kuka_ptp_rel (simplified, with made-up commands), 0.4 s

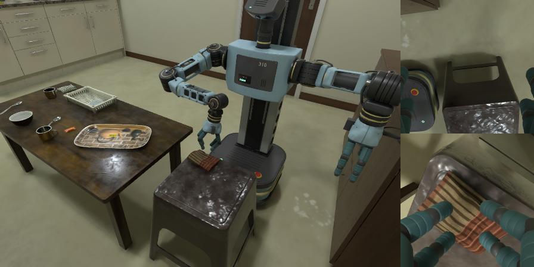R joints 70 31 -88 116 61 -95 -39, 396 -74 48, 16 -10 -98, -54 82 -18, 26, tips 18 -22 131, 19 20 131, -19 21 131, -19 -21 131. L joints 109 66 -91 77 -86 108 7, 489 446 277, 0 0 -100, 100 -9 0, 112, tips 19 66 131, 19 -66 131, -19 -66 131, -19 66 131. Torso joints 370. Camera 1128 350 705, -69 -44 -57, -54 84 1

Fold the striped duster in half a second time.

R: PTP_REL {A1 2.13, A2 0.18, A3 -8.24, A4 3.68, A5 -8.71, A6 4.99, A7 -20.74}
R: GRIP(27.0)
